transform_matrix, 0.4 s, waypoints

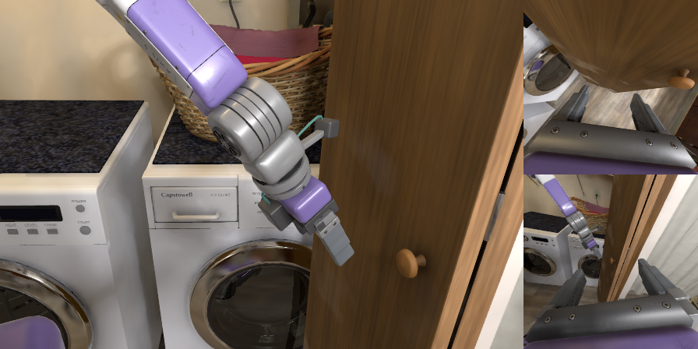R 376 -32 1184, 39 88 -27, 89 -28 35, 94. L 466 339 951, 50 2 -86, 12 -99 4, 74. Camera 192 -63 1311, 36 80 -48, 92 -40 1
right matrix: -0.231 0.893 0.386 0.376 0.377 -0.283 0.882 -0.032 0.897 0.349 -0.271 1.184; gripper: 0.094
left matrix: 0.856 0.116 0.504 0.466 0.121 -0.992 0.022 0.339 0.503 0.043 -0.863 0.951; gripper: 0.074

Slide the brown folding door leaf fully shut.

left matrix: 0.811 -0.108 0.575 0.486 -0.058 -0.993 -0.105 0.243 0.582 0.052 -0.812 0.990
